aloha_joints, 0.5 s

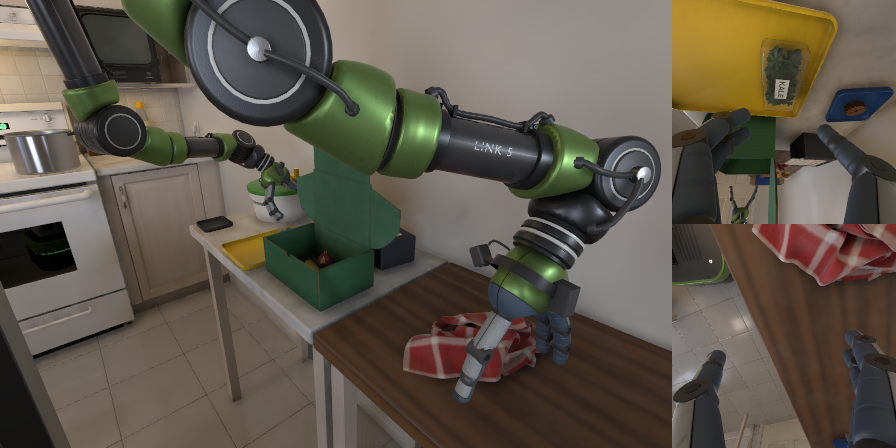R joints 18 38 40 -12 -116 -19, 568 -399 125, 0 0 -100, 100 0 0, 126, tips 0 -75 146, 12 74 147, -12 74 147. L joints 32 5 78 48 -51 155, 539 346 100, 21 -49 -85, 96 28 7, 74, tips 0 46 145, 12 -45 147, -12 -45 147. Torso joints 813. Base. Camera 250 -603 436, 39 85 -36, 91 -42 -2
[0.561, 0.085, 1.361, 0.832, -0.895, 2.703, 0.58, 0.000, 0.046, 0.145, 0.012, -0.045, 0.147, -0.012, -0.045, 0.147, 0.310, 0.656, 0.696, -0.218, -2.017, -0.336, 1.00, 0.000, -0.075, 0.146, 0.012, 0.074, 0.147, -0.012, 0.074, 0.147, 0.813, 0.000, 0.000, 0.000]

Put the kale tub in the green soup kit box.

[0.561, 0.146, 1.094, 0.976, -0.761, 2.493, 0.53, 0.000, 0.044, 0.146, 0.012, -0.042, 0.147, -0.012, -0.042, 0.147, 0.310, 0.656, 0.696, -0.218, -2.017, -0.336, 1.00, 0.000, -0.075, 0.146, 0.012, 0.074, 0.147, -0.012, 0.074, 0.147, 0.813, 0.000, 0.000, 0.000]
